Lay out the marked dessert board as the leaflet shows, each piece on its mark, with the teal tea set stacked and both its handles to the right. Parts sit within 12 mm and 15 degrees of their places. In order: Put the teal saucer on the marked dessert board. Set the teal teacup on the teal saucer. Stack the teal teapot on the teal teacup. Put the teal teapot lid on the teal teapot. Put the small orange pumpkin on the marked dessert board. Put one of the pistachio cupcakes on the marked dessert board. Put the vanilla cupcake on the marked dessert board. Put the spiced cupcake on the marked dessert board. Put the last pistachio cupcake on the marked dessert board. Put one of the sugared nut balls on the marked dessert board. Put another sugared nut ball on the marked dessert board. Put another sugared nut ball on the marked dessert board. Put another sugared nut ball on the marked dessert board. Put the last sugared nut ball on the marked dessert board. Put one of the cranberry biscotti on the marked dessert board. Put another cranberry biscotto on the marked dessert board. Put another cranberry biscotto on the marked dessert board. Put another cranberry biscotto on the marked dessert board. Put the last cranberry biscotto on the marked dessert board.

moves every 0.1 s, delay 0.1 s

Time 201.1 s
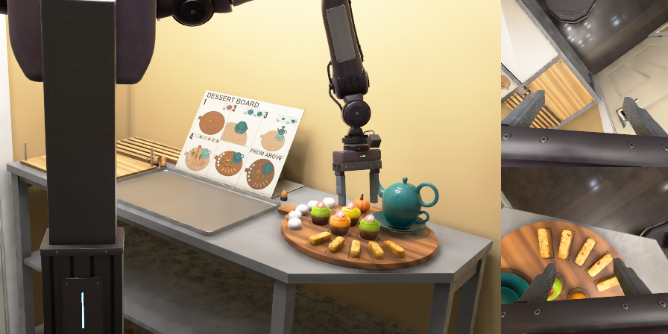C517 R575631618509597478408500460079e542494615 L350523709500600500401500483110e332455635

done
